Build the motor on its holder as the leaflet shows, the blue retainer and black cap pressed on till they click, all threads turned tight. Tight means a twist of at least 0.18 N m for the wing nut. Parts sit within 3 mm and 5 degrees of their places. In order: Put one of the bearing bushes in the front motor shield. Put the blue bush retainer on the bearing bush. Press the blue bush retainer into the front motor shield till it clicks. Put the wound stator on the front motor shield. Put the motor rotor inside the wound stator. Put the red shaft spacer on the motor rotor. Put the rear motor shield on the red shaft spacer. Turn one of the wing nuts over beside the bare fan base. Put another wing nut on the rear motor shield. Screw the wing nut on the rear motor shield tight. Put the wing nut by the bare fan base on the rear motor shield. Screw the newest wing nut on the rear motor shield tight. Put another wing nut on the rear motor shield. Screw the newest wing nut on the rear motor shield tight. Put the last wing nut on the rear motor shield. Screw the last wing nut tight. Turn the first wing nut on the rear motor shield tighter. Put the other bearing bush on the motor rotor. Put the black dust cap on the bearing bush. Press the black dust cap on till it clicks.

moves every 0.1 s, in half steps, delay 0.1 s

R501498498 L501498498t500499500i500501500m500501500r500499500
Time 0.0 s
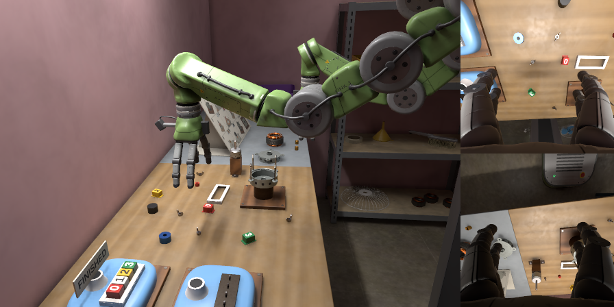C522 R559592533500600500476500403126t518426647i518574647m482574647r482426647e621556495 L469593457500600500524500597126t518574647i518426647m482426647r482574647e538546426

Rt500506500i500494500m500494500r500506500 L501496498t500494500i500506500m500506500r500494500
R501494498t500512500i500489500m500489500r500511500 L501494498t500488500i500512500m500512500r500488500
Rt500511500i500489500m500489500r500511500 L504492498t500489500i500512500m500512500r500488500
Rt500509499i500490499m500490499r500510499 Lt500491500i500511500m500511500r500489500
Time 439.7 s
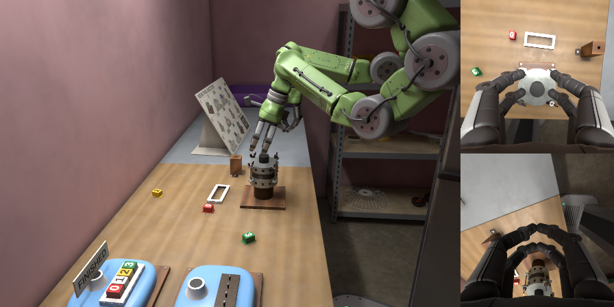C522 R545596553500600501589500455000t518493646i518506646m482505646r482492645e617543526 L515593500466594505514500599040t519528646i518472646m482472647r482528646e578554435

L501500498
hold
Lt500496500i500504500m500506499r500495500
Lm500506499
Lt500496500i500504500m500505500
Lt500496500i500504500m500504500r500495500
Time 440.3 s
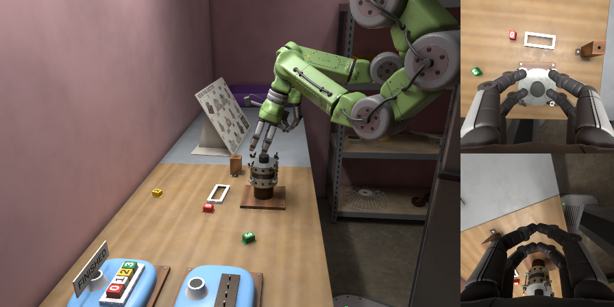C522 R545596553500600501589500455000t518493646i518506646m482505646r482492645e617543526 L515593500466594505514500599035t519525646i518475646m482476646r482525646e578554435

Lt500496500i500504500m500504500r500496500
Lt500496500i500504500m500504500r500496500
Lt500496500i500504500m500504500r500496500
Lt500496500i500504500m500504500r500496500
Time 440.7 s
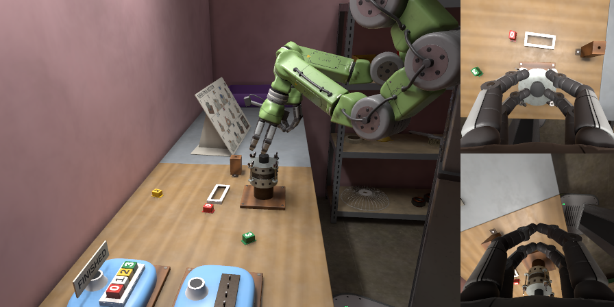C522 R545596553500600501589500455000t518493646i518506646m482505646r482492645e617543526 L515593500466594505514500599025t519520646i518480646m482481646r482519646e578554435

Lt500496500i500504500m500504500r500496500
Ri500497499 Lt500496500i500504500m500504500r500495500
Lt500496500i500504500m500504500
Lt500496500i500504500m500504500r500495500
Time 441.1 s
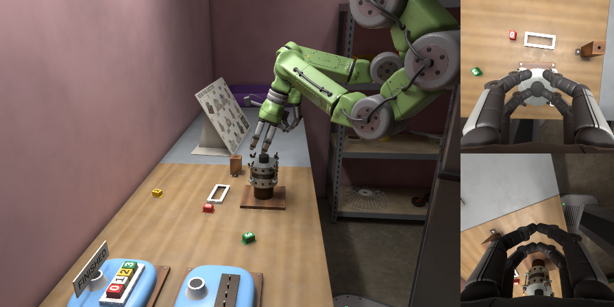C522 R545596553500600501589500455000t518493646i518506646m482505646r482492645e617543526 L515593500466594505514500599015t519515646i518484646m482485646r482514646e578554435

Lt500496500i500504500m500504500r500495500
Lt500496500i500504500m500504500r500495500
Lt500496500i500504500m500504500r500495500
Lt500496500i500504500m500504500r500495500
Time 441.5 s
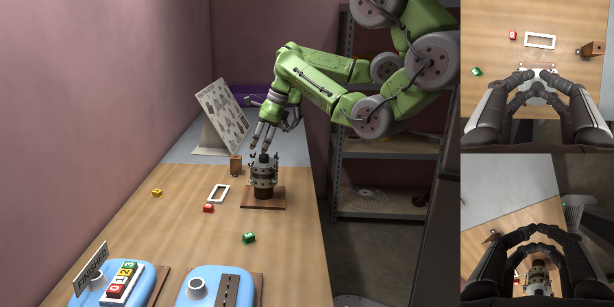C522 R545596553500600501589500455000t518493646i518506646m482505646r482492645e617543526 L515593500466594505514500599007t519511646i518488646m482489646r482510647e578554435

Lt500496500i500504500m500505500r500496500
Lt500496500i500504500m500505500r500497500
L503504500i500504501m500504500
L503510500t499495498i500508497m500509496r500490496
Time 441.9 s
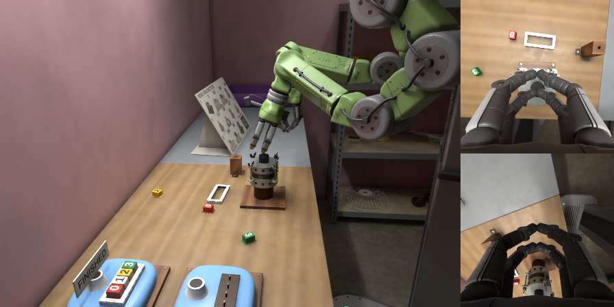C522 R545596553500600501589500455000t518493646i518506646m482505646r482492645e617543526 L515593500466594505514500599000t519506646i518492647m482493647r482507647e578554435

L502516501t499489495i500517492m500518491r500481491
Ri500496498 L502516501t500496498i500506497m500507497r500492497
L503514500
L503516497t500497499i500504498m500505498r500495498
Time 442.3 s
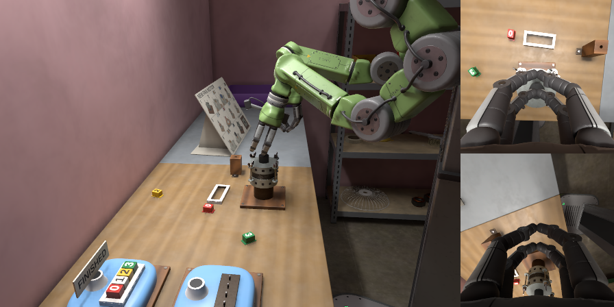C522 R545596553500600501589500455000t518493646i518506646m482505646r482492645e617543526 L515596501466594505514500599000t518505646i518494647m482494647r482505647e578555435

L503522497
L503528497m500505498
L503532497t500497498r500496498
L501536498m500505498
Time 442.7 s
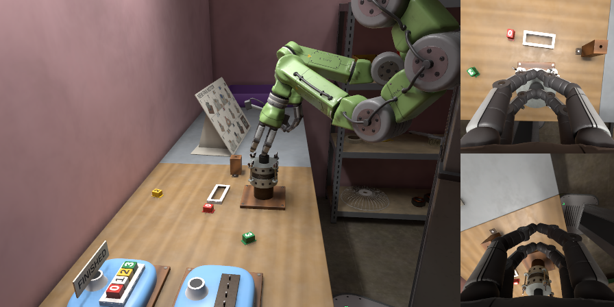C522 R546596553500600501589500455000t518493646i518506646m482505646r482492645e617543526 L515597501466594505514499599000t518505647i518493647m482493646r482504646e578555435

L503538497m500505499r500497499
hold
hold
L503516497i500504498
L500498497498502499500t500498499m500505500r500498500
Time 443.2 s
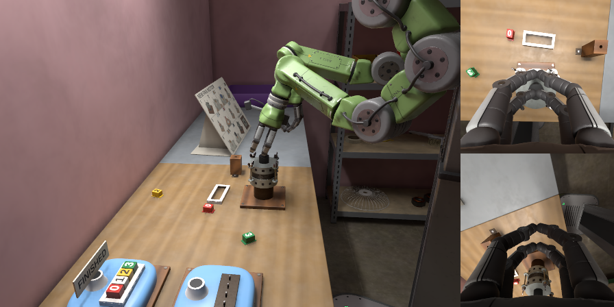C522 R546596552500600501589500455000t518493646i518506646m482505646r482492645e617543526 L515597501466594506514499599000t518506646i518493647m482492645r482504645e578555435

L481482510498506496500t500505500i500496499m500496501r500506501
L457472524498510493500t500519501i500483501m500481502r500520502
L434478539497514487500t500527501i500474501m500473501r500529501
L418494547498518483500t500522500m500476500
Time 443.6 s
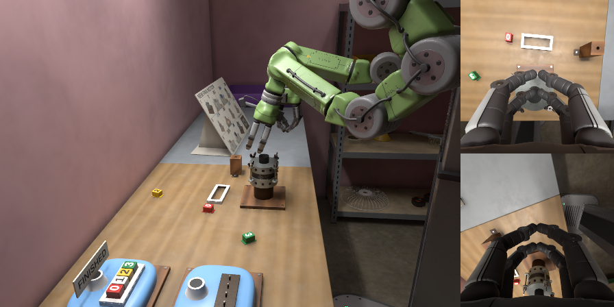C522 R545596553500600501589500455000t518493646i518506646m482505646r482492645e617543526 L512595502469595505517500599001t518508646i518492646m482491646r482508646e574554440

L408502552497520482500m500486499
L406504552494522482500m500495499r500505499
L408504552494522482500i500498499m500499500
L411504551496522483500
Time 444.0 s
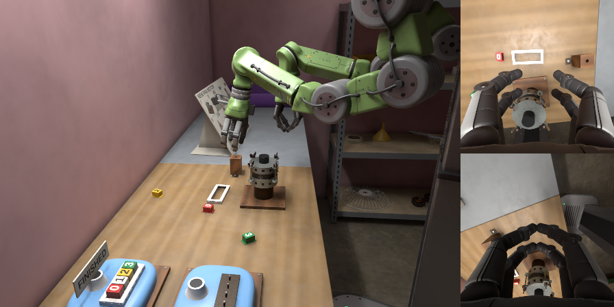C522 R546596553500600501589500455000t518493646i518506646m482505646r482492645e617543526 L495594512482598505529500596050t518533647i518468647m482466646r482534647e556548457

L417502548494520485500m500501500
L426502543495518488500t500499500r500499500
L446500531498514490500m500501500
L464500519498510493500m500501500
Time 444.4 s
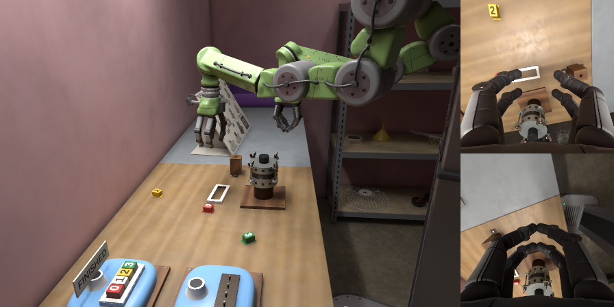C522 R545596553500600501589500455000t518493646i518506646m482505646r482492645e618543526 L475595524497600501545500589051t518534646i518467646m482466646r482534646e536538473

Ri500497499 L482500509
L496498502
hold
hold
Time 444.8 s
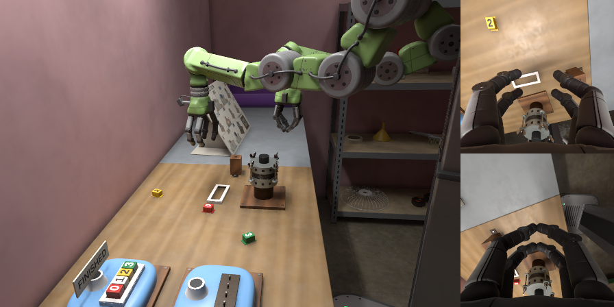C522 R545596553500600501589500455000t518493646i518506646m482505646r482492645e618543526 L470596526501600500549500587051t518533646i518467646m482466646r482534646e529534477

Rr500503499
Rt500496500i500502500m500502500r500499500
Rt500487501i500512501m500512501r500490501
Rt500482501i500519501m500518501r500485501
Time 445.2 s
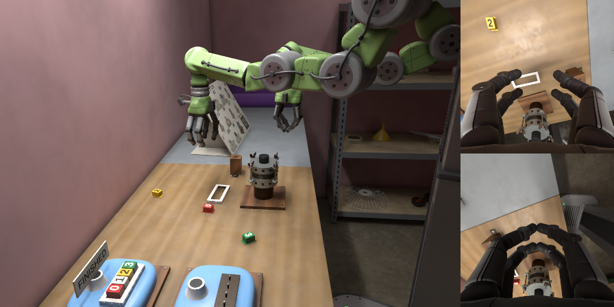C522 R545596553500600501589500455000t518493646i518507646m482505646r482492646e618543526 L470595526500600500549500587051t518533646i518467646m482466646r482534646e530534477

Rt500486500m500516501r500486501
Ri500510500
Ri500503500r500497500
Rt500501500
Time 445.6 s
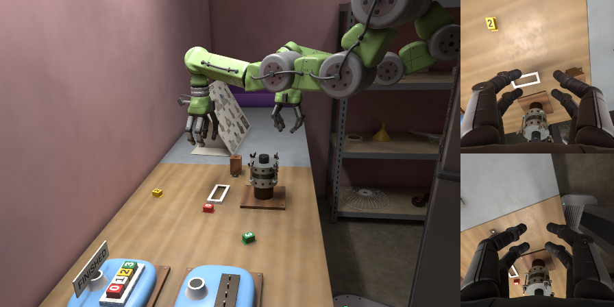C522 R545596553500600501589500455033t518475646i518524647m482522647r482477647e618543526 L470595526500600500548500587051t518533646i518467646m482466646r482534646e530534477

hold
Ri500499500
hold
hold
Rt500501500i500499499m500499500
hold
R501498496
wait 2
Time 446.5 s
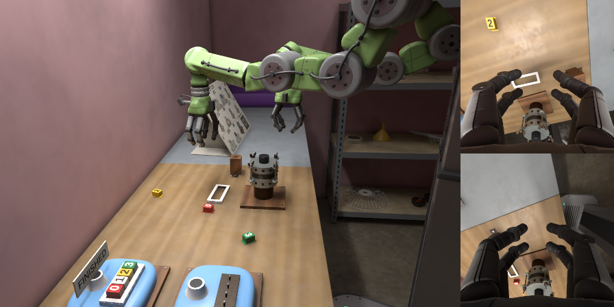C522 R545596553500600501589500455030t518477646i518523646m482523647r482477647e618543526 L470595526500600500548500587051t518533646i518467646m482466646r482534646e530534477

hold
hold
hold
hold
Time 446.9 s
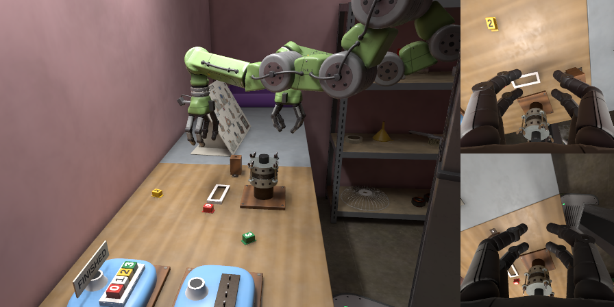C522 R545596553500600501589500455030t518477646i518523646m482523647r482477647e618543526 L470595526500600500548500587051t518533646i518467646m482466646r482534646e530534477

hold
hold
hold
hold
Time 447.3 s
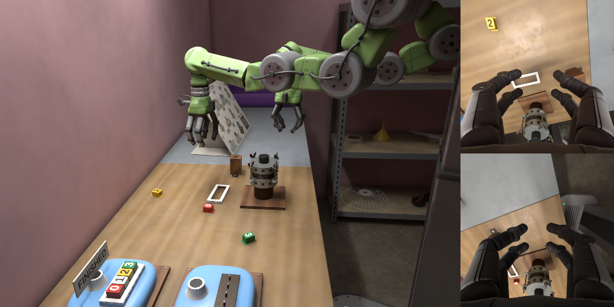C522 R545596553500600501589500455030t518477646i518523646m482523647r482477647e618543526 L470595526500600500548500587051t518533646i518467646m482466646r482534646e530534477

done
